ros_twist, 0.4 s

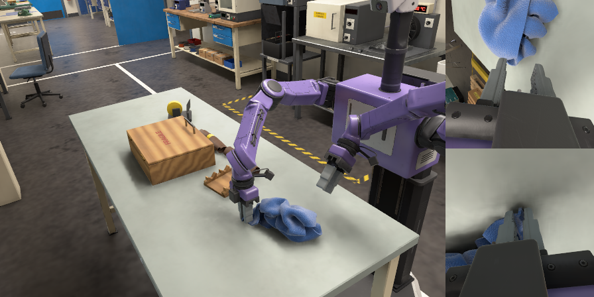R 610 -49 896, 0 5 -100, -1 -100 -5, 14. L 398 75 994, 70 10 -71, -70 -10 -71, 37. Base. Camera 1082 708 1644, -41 -77 -48, -86 51 -8

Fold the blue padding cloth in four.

right_twist: {linear: {x: 0.000, y: 0.007, z: -0.001}, angular: {x: -0.01, y: 0.00, z: 0.00}}
right_gripper: {position: 0.008}
left_twist: {linear: {x: 0.000, y: 0.000, z: 0.000}, angular: {x: 0.00, y: 0.00, z: 0.00}}
left_gripper: {position: 0.037}
cmd_vel: {linear: {x: 0.000, y: 0.000}, angular: {z: 0.000}}
